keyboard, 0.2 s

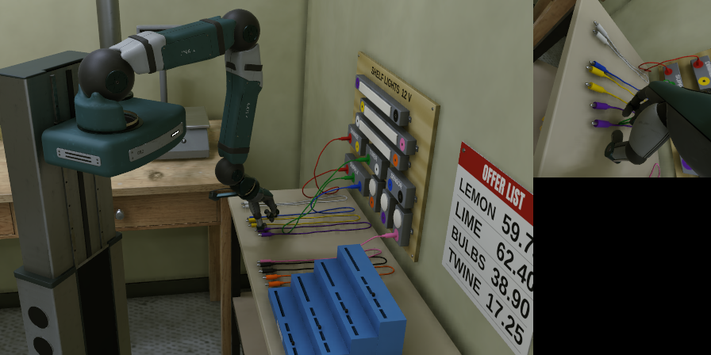R 27 819 1503, 33 93 -17, 46 0 89, 17, tips 17 25 106, 17 69 108, 6 44 74. Base. Camera 854, 1 41 91, 100 -2 0

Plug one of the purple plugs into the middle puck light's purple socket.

> d1 f1
